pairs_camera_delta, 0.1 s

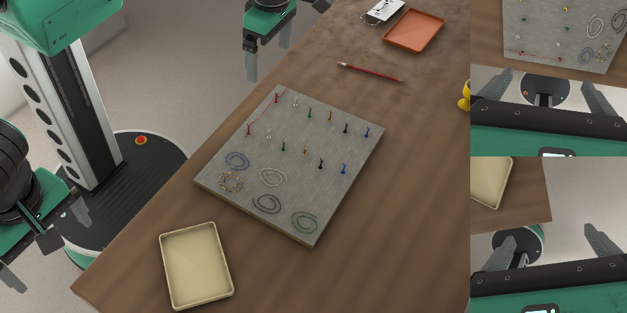R -258 131 625, 3 62 78, -56 66 -51, 110. L 65 -191 863, 3 62 78, -56 66 -51, 110. Camera 1621, -3 -63 -78

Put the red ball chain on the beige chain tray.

R: position x=+0 y=+0 z=+0 | L: position x=+0 y=+0 z=+0 grip=-40
